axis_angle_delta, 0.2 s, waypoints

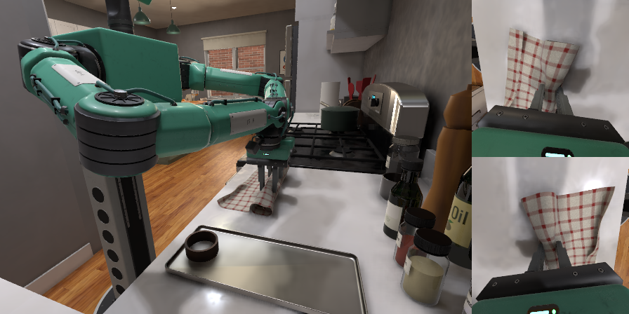R 546 -32 37, 0 2 -100, -100 -3 0, 25. L 540 76 36, 0 1 -100, 100 3 0, 24. Base. Camera 704 -613 320, -38 87 -30, 92 39 -4

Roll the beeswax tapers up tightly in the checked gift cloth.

right position: 0.0 0.0 3.0; rotation: -0.75 0.07 -0.66 0.5; gripper: 1.9
left position: 0.0 0.0 3.0; rotation: 0.63 -0.17 -0.76 0.3; gripper: 1.9
base: 0.1 0.0 0.0
